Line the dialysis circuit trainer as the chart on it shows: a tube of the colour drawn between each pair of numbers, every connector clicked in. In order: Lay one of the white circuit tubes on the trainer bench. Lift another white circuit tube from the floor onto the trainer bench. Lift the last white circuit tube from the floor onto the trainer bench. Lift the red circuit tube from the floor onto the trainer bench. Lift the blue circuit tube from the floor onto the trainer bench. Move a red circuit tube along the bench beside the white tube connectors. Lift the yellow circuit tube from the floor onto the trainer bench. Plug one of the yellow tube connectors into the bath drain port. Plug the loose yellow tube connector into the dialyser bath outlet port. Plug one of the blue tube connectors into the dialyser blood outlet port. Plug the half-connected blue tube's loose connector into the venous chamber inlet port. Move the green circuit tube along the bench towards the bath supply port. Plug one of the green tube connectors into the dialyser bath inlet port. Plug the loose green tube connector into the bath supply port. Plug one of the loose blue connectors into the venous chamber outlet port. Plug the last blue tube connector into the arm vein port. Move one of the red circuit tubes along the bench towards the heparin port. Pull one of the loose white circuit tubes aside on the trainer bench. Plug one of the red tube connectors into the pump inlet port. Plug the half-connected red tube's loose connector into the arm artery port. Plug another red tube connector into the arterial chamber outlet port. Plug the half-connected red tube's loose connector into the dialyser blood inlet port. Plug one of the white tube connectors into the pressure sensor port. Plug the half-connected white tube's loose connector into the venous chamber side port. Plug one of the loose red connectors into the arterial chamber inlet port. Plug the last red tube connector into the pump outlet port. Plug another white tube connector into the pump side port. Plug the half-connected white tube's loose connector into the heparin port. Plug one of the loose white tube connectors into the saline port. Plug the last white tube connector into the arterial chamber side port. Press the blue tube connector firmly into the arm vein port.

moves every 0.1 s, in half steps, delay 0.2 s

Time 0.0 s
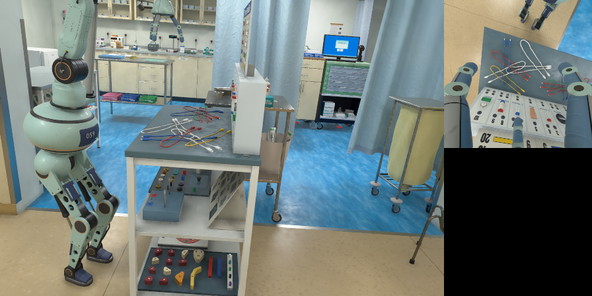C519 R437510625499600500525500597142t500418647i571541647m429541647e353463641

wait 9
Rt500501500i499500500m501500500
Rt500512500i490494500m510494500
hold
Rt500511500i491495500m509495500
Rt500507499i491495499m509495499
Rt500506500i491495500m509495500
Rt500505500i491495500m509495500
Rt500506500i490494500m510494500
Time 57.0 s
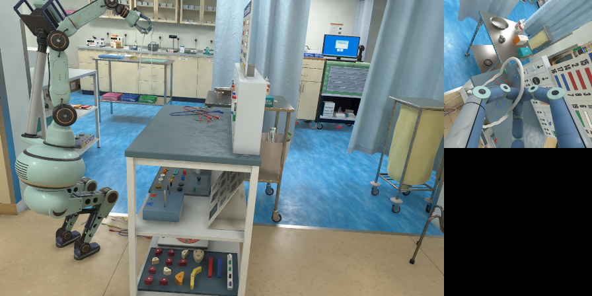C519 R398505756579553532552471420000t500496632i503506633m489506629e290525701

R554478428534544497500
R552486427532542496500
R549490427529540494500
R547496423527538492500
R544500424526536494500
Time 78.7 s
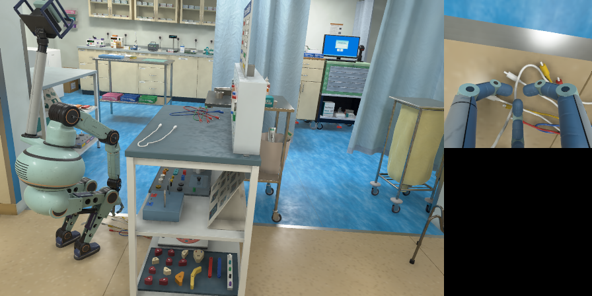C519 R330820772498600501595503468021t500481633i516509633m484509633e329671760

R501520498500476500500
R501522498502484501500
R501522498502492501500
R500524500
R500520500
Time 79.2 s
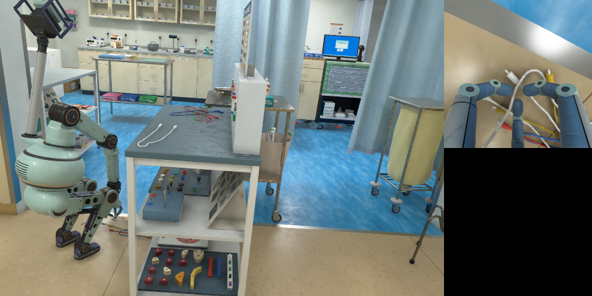C519 R330825771498600501599502489021t500481633i516509633m484509633e327677756

R500512500
R500506500
R500502500
hold
hold
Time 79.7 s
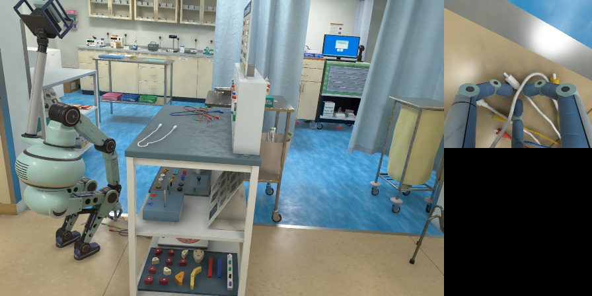C519 R330829771497600501599503490021t500481633i516509633m484509633e325681753

Rt500506500i496498500m505498500
hold
Ri495498500m505498500
Rt500505500i495497500m505497500
Rt500504500i496497500m505497500
Rt500505500i495497500m505497500
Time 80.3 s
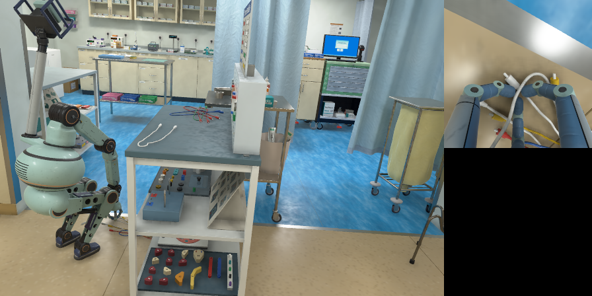C519 R330829771497600501599503489012t500487633i512507633m488507633e325681753

Rt500505500i495497499m505497500
Rt500506499i494496498m505497499
Rt500506499i498498498m505497499
Rt500501499m505497499
Rt500504497i495496496m504498497
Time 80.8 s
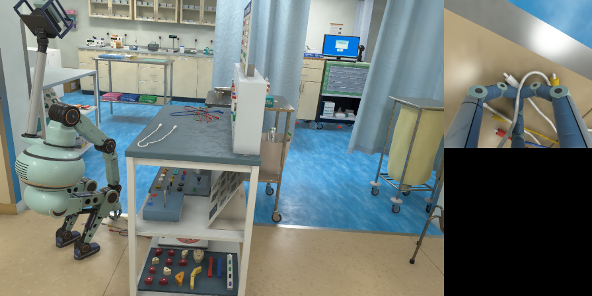C519 R330829771497600501599503489001t500492634i509506635m494504634e326681754

Rt500507495i490493493m507495494
Rt500510493i486491489m511494490
Rt500510493i486491489
Rm511493491
hold
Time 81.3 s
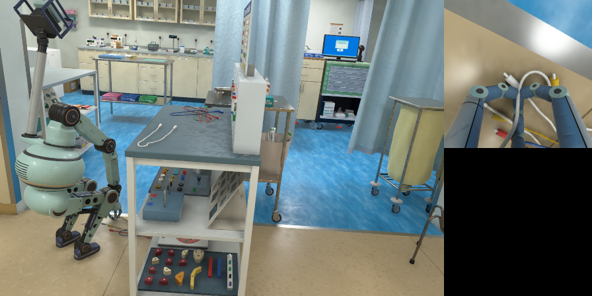C519 R330829771497600501599503489000t500493633i507506634m496503632e326681754

hold
hold
hold
hold
hold
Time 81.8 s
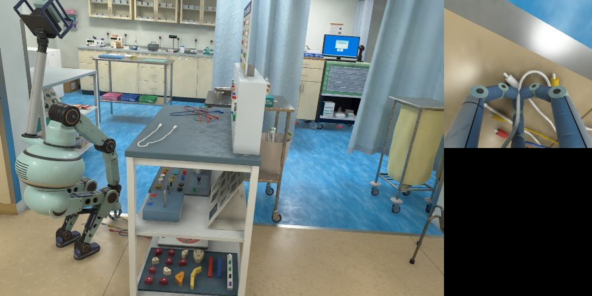C519 R330829771497600501599503489000t500493633i507506634m496503633e326681754

hold
hold
R500496500
R500490503
R502480504
R502476504
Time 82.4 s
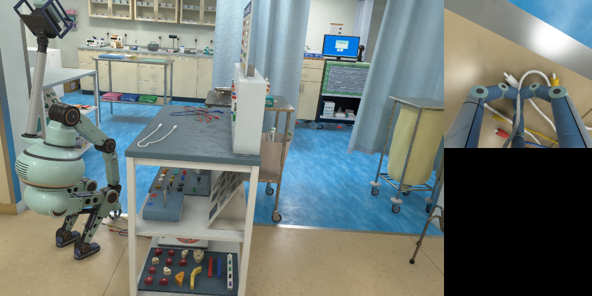C519 R330828771497600502599503489000t500493633i507506634m496503633e326680754

R500484503
R500494500
hold
R500500500
hold
